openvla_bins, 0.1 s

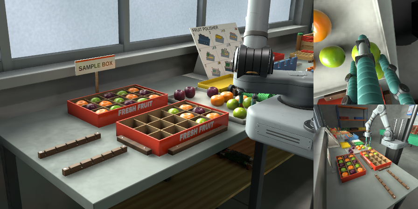R 360 -15 1394, -1 95 32, 95 11 -28, 48. Base. Camera 497, 1 -95 -33

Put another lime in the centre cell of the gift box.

117 121 119 128 128 128 91 128 128 128
